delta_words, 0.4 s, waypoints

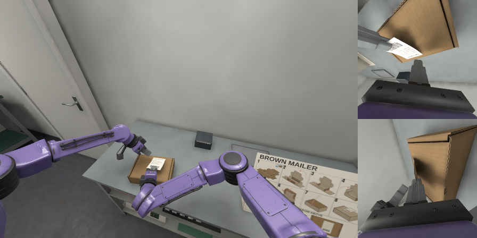R -133 590 345, -7 48 87, -8 87 -49, 0. L -175 566 428, 44 89 15, -60 16 78, 0. Base. Camera 714, 0 60 80, 100 0 0

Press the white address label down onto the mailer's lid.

R left 2 down 29 near 9 tipaway 0 open 1 L right 43 down 37 near 12 cw 1 open 1 B500500500
